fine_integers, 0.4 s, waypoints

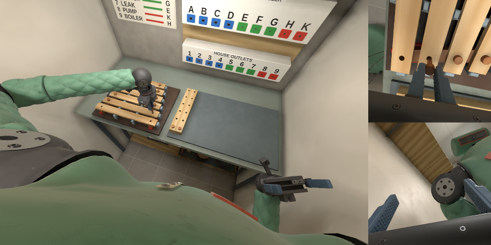R 270 -245 1220, -19 5 98, -39 91 -12, 110. L 545 361 972, 0 0 -100, 100 0 0, 16. Base. Camera 120 26 1631, 50 16 -85, 31 -95 0
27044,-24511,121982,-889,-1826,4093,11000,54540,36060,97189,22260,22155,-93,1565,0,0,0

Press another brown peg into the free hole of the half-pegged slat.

27040,-24530,121975,-888,-1830,4092,11000,54423,36016,96747,22267,22090,-11,23,-51,-32,2
